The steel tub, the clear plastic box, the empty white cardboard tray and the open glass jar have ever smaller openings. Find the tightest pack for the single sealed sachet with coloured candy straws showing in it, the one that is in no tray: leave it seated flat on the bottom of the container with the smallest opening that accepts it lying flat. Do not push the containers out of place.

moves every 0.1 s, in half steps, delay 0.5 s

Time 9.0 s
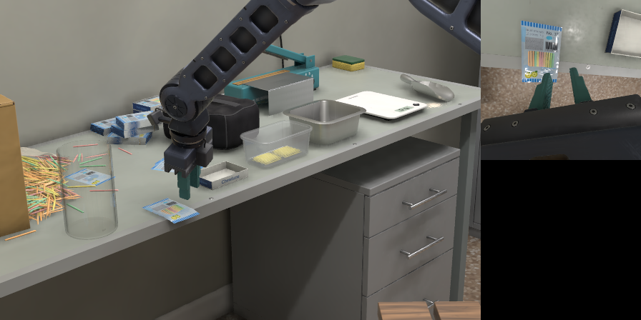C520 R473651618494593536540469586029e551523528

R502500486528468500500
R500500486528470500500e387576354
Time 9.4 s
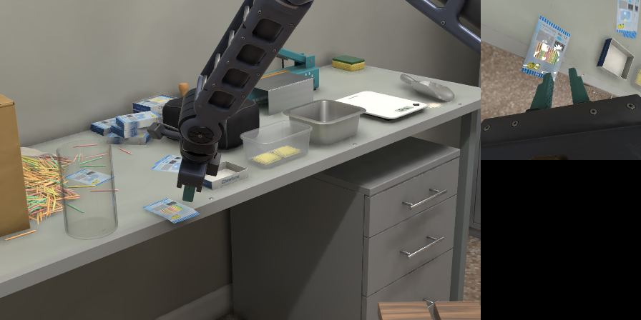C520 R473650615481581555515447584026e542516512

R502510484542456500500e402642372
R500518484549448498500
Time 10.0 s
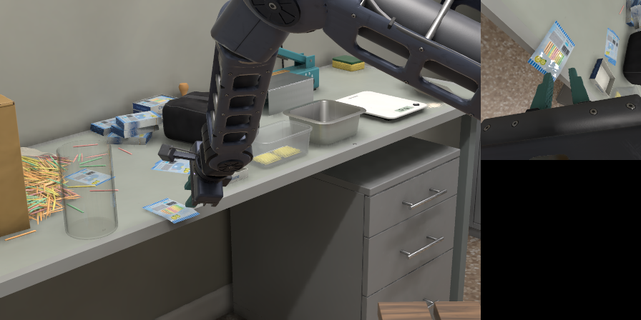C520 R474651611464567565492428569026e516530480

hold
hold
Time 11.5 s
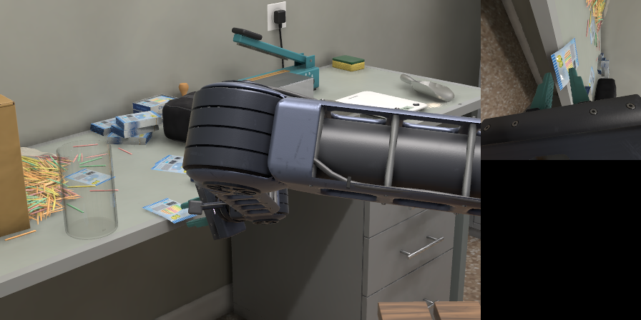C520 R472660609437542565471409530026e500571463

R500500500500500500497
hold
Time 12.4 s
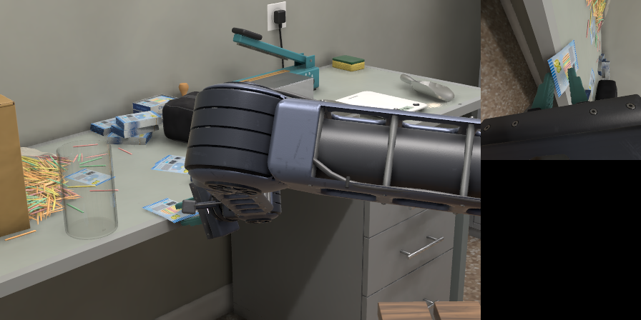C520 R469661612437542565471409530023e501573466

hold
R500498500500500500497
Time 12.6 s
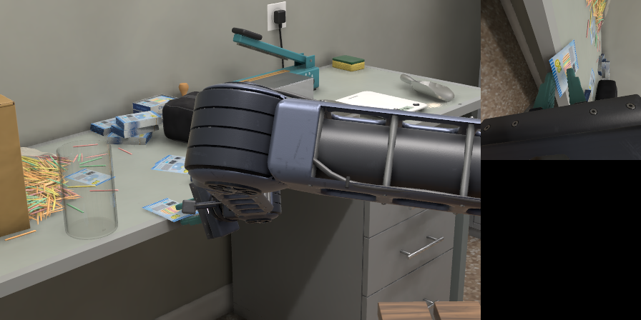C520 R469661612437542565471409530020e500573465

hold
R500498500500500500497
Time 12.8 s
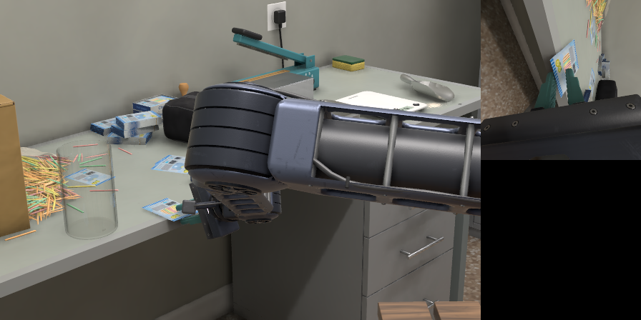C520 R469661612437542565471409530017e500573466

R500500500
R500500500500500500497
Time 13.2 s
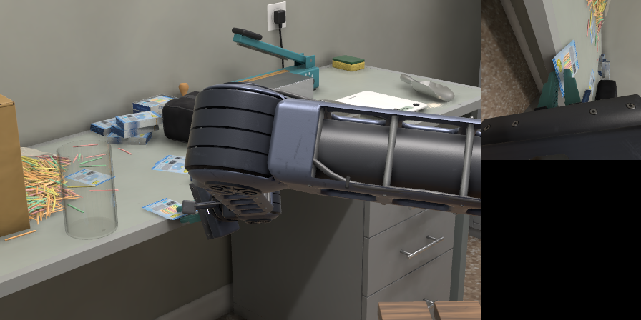C520 R469661612437542565471409530011e500573466

hold
R497484504493500493500e505466507
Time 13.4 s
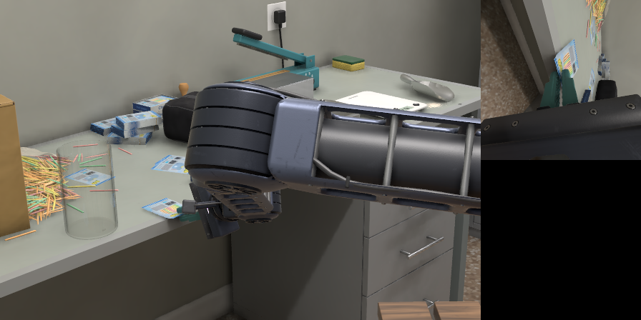C520 R469661612437542565471409530006e500572466

R493464505484500486500e515422520
R491440509475500476500
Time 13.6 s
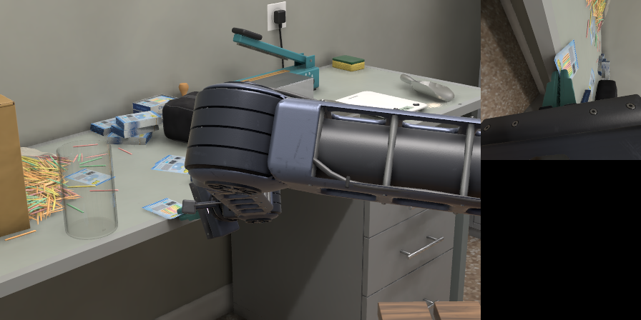C520 R469661612437542565471409530002e501573466

R490426511470502472500
R492424511470504472500
R490428511471508474500
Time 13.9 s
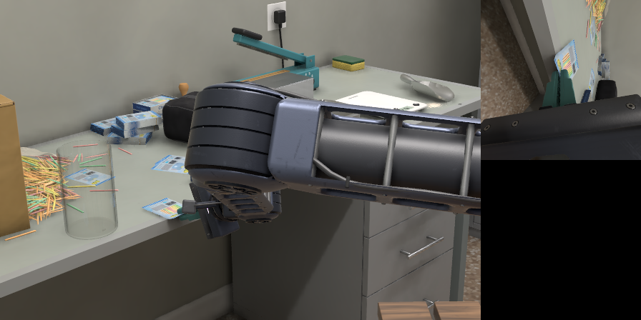C520 R469661612437542565471409530002e500573465

R493434509475512476500e565372555
R491438507477516479500e548412535
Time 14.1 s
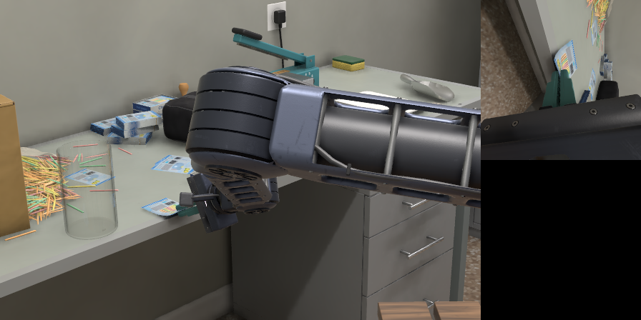C520 R468658612439548563467412535002e501568467

R493444507476522483500e521456507
R495452507478528485500e498496486
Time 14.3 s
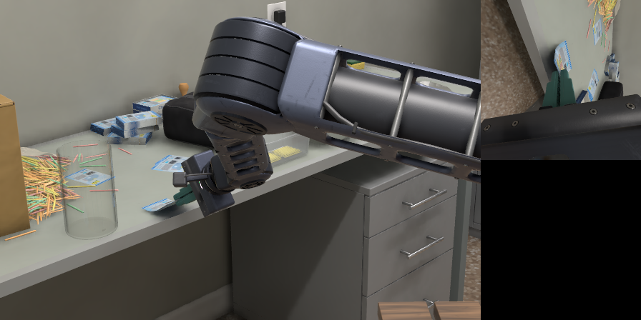C520 R468652613444558559460419542002e504556471

R498456512478534485500e472540466
R505458523478544485500e455582462
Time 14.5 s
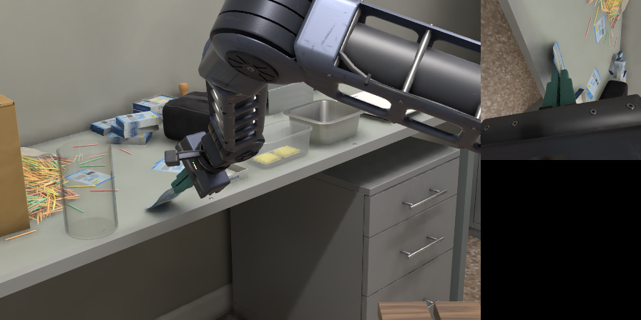C520 R467646614449567555456425550002e510542476

R513460536478554485500e453604477
R525468556483562490500e463610505
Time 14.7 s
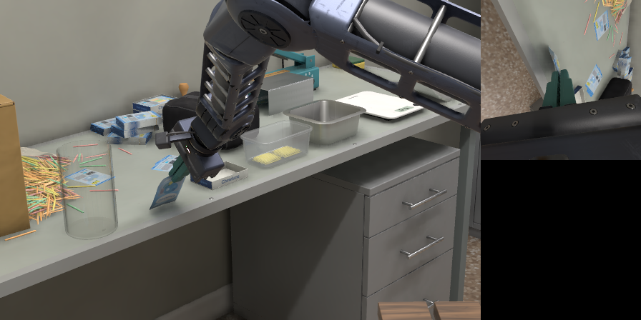C520 R466641615456573553454431557002e515533480

R536480574491568495500
R547494585498570500500
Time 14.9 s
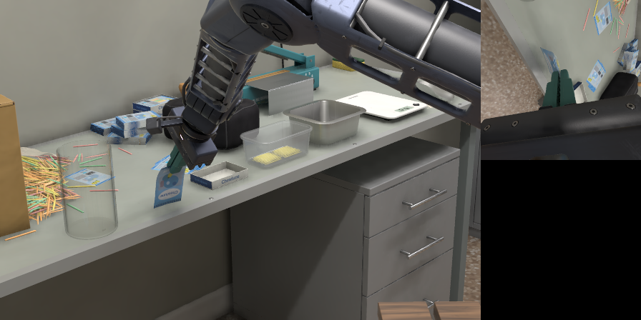C520 R465637615463578551457437565002e515531479

R552502590500570500500
R552504592502570502500
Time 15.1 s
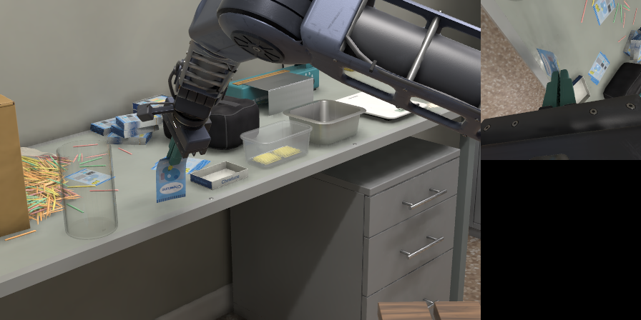C520 R466633617472582549462443573002e512536476

R552506594502570502500
R552506594502570502500
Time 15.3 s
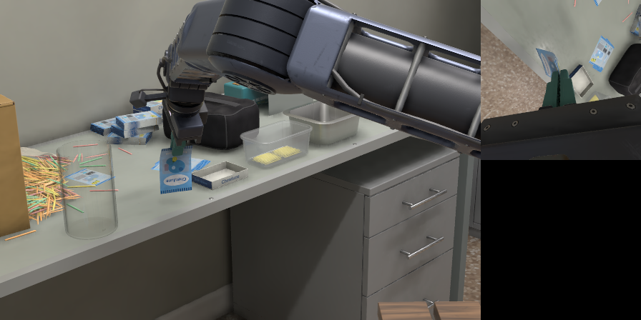C520 R468630622484586549474448582002e509545476

R552508592500570500500
R551506588500566500500
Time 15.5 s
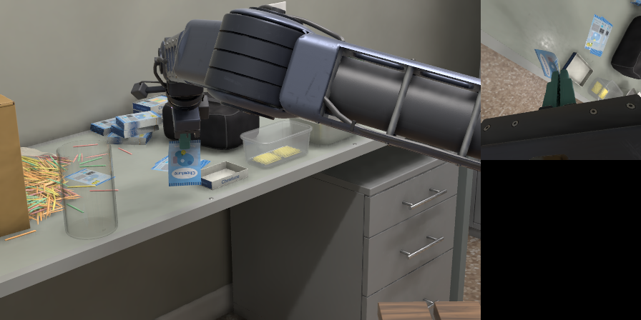C520 R472630629494586551491449586002e507554479

R547506583498562500500
R543506572498554502500
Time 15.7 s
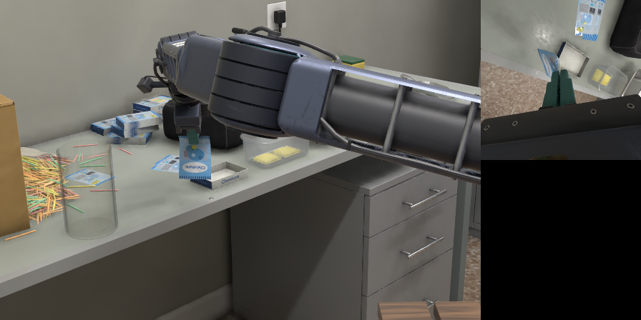C520 R476630637505586551509449586002e507562485

R538506564498548502500
R530504550500538502500
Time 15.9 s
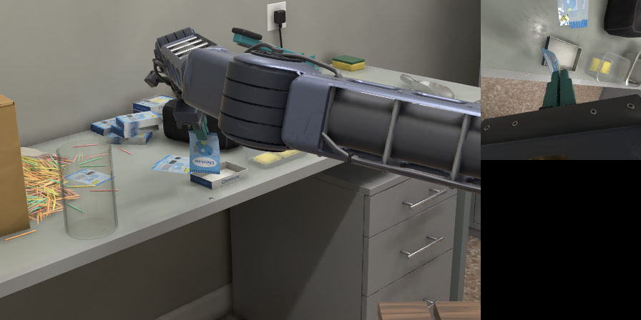C520 R481631645514586549526449582002e509570494

R525504542500530500500
R517502526500520500500
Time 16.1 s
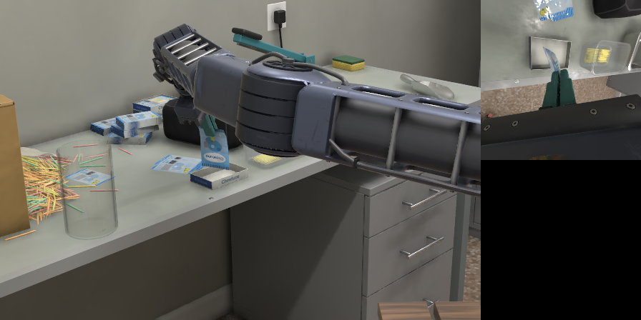C520 R485632652524586545541449576002e514576505

hold
hold
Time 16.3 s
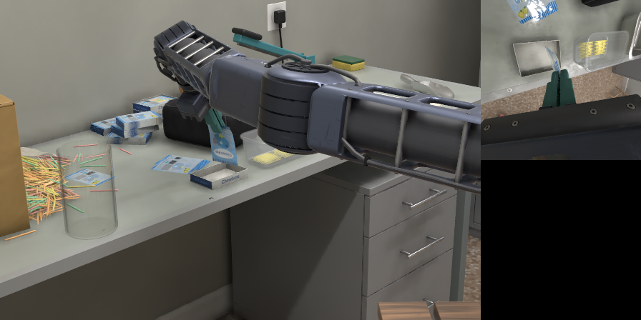C520 R488632658530586540552449569002e521579518

hold
hold
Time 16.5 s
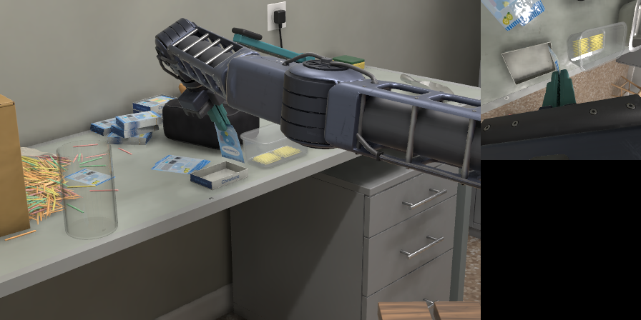C520 R491632662534586537560450563002e530581529

hold
hold
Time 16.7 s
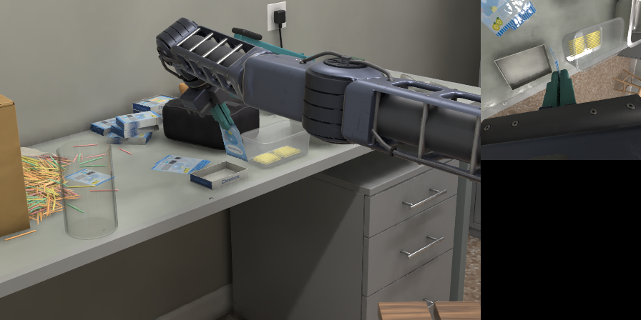C520 R493633664537586535563449559002e538583538

hold
hold
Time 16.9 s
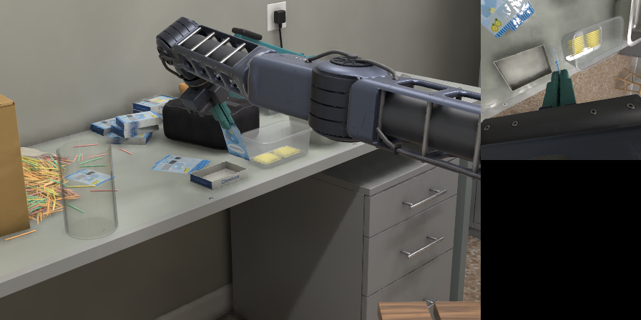C520 R492633664537586534563450559002e541583540

hold
hold
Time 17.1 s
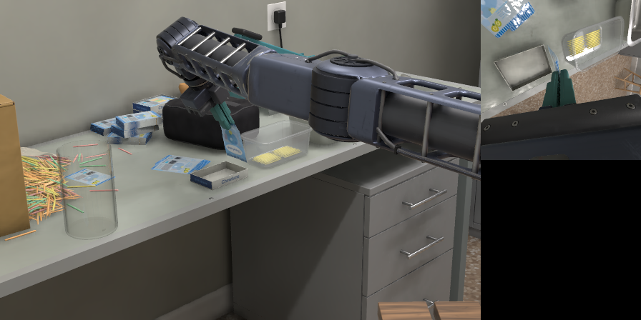C520 R492633665537586534563450559002e541583541

hold
hold
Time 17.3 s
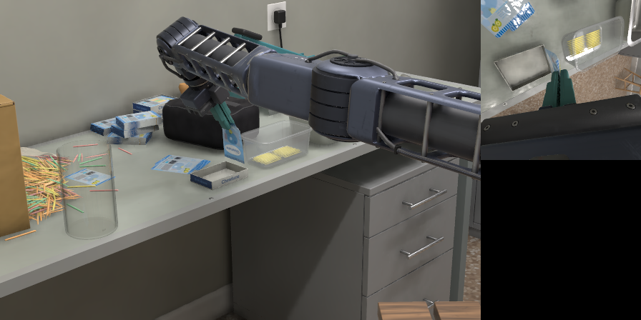C520 R492633665537586534563450559002e541583541

hold
hold
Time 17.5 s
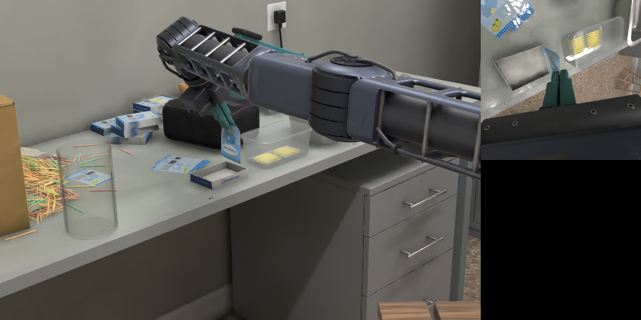C520 R492633665537586534563450559002e541583540

hold
hold
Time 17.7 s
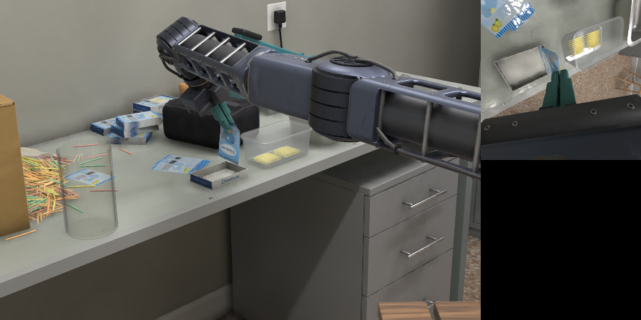C520 R492633665537586534563450559002e541583540

hold
hold
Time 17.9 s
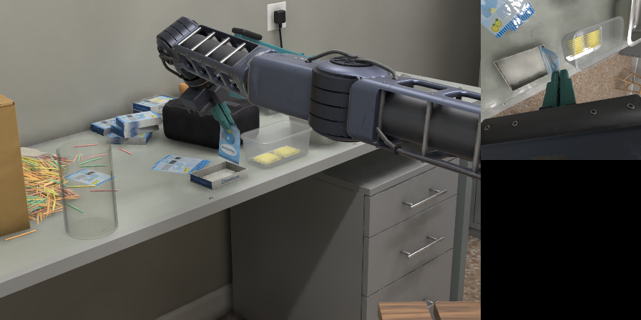C520 R492633665537586534563450559002e541583540

hold
hold
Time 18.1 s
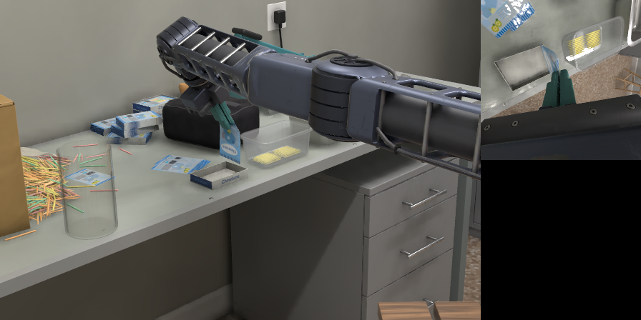C520 R492633665537586534563450559002e541583540

R504502497496500503500
R507506493493500507500
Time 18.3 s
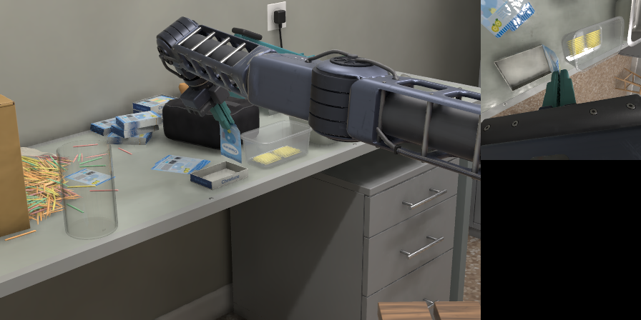C520 R492633665537586534563450559002e541583540

R510512489490500511500
R510518489488500513500
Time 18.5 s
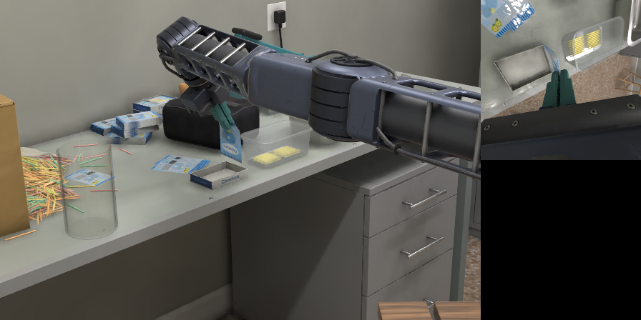C520 R492633665537586534563450559002e541583540

R509526493486500514500
R506532499486500514500
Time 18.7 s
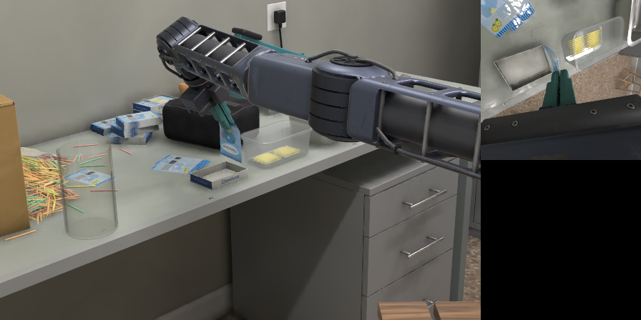C520 R492633665537586534563450559002e541583540

R495532493488500511500
R484530486493500509500
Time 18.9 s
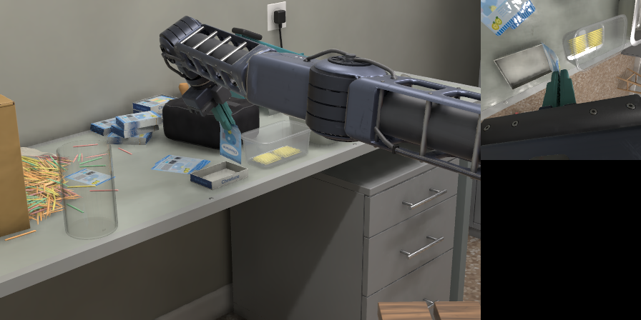C520 R493633664535588532565453560002e540583539

R473526478
R465522475
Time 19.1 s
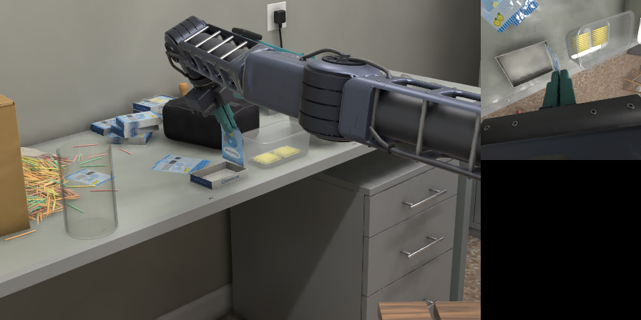C520 R494635663531590529566457561002e537582537

R465524475500500500500
R465524477500500498500
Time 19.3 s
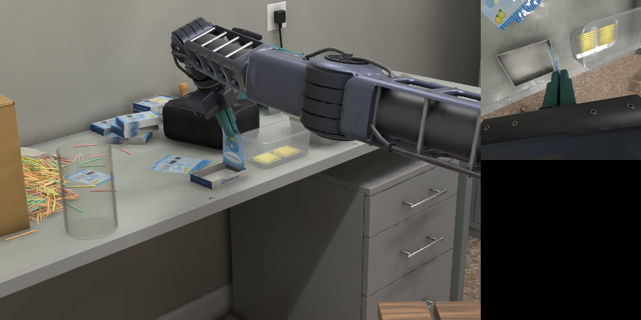C520 R494637663528593526568462563002e538582537

R468528480503500496500
R474530482505500495500
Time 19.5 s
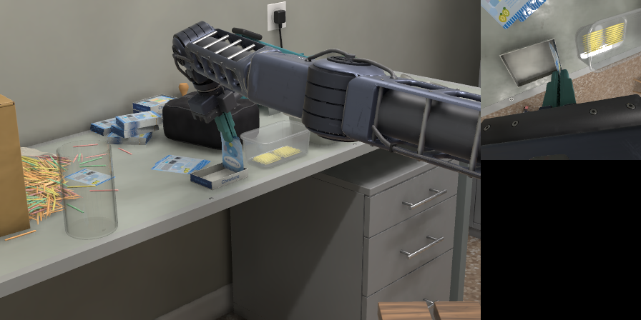C520 R493640662526594524569465564002e539582538

R478532485507500493500
R484530488507500493500
